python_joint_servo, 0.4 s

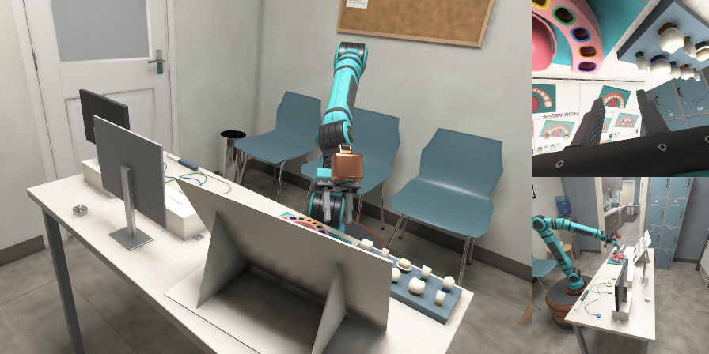R joints -16 -21 131 26 24 -35, 556 180 114, 65 37 -66, -50 86 -1, 42. Base. Camera 1334 379 569, -80 -42 -42, -49 87 7
arm.servo_j([-0.272, -0.360, 2.288, 0.461, 0.423, -0.604])
arm.gripper.move(0.042)
base.move(0.000, 0.000, 0.000)

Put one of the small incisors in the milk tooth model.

arm.servo_j([-0.263, -0.310, 2.256, 0.846, 0.623, -1.182])
arm.gripper.move(0.037)
